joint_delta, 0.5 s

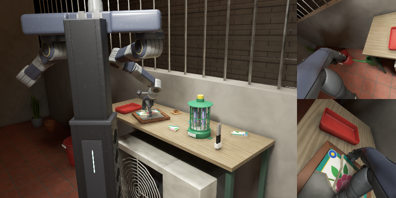R joints -37 73 127 78 -26 -54 -111, 546 -150 33, 6 1 -100, 89 46 6, 94, tips 16 -8 124, 24 101 125, 6 101 125, -10 40 66, -21 39 59. L joints 57 62 -56 110 48 -97 28, 497 269 330, 0 0 -100, -100 0 0, 96, tips 15 12 123, 21 -106 124, 4 -106 125, -13 -107 122, -28 -104 102. Torso joints 675. Base. Camera -1032 -296 568, 96 8 -27, 8 -100 -3

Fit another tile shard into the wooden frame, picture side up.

R487556487559457475515498t499501500i500499500m500499500r500500500l500500500 B500500500
